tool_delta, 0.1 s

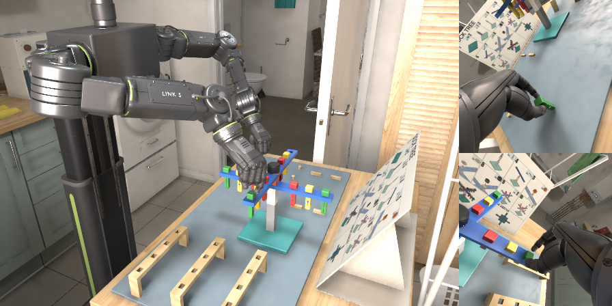R 41 410 695, 0 100 -2, 79 -1 -61, 9, tips 13 24 104, 13 54 106, 6 38 53, -8 35 48, -18 35 43. L 92 562 1165, -1 100 0, -52 0 85, 8, tips 13 -24 104, 13 -52 106, 6 -37 62, -8 -34 55, -18 -33 50. Base. Camera 1476, -1 43 91, 100 2 0

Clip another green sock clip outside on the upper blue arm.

R485486477500500490507t500495500i500506500m500499504r500498503l500498502 L500500499500500500496t500498500i500503500m500500500r500500499l500500500 B500500500
